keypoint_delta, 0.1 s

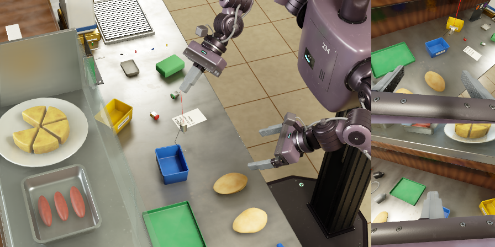R 25 1170 1218, -56 57 -60, -73 1 68, 0. L 224 1250 1070, -75 60 27, 31 -4 95, 110. Camera 1483, 2 73 68, 100 -2 0

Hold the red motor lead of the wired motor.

R500499500504501497497501503 L500500500500500499500500499
